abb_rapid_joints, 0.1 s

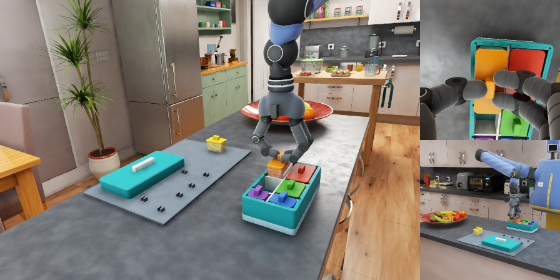R joints 112 19 -111 124 -68 12 -1, 569 10 88, -3 -2 -100, -97 -24 3, 6, tips 0 -15 157, 15 13 159, -15 13 159. Torso joints 712. Base. Camera 212 581 387, 69 -64 -34, -69 -72 -6
MoveAbsJ [112.3,18.9,-111.0,123.8,-68.0,11.8,-1.2], vmax, fine, tool0;
g_MoveTo 5.5;
Set_thumb [0.0,-14.7,157.2];
Set_index [15.2,13.3,159.5];
Set_middle [-15.2,13.3,159.3];
Set_torso [712.4];
Set_base [0.0,0.0,0.0];

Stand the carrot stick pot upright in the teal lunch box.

MoveAbsJ [111.8,18.8,-111.2,123.8,-67.9,11.2,-1.1], vmax, fine, tool0;
g_MoveTo 0.0;
Set_thumb [0.0,-1.9,149.8];
Set_index [15.2,1.3,153.1];
Set_middle [-15.2,1.4,152.4];
Set_base [-0.1,-0.1,0.0];
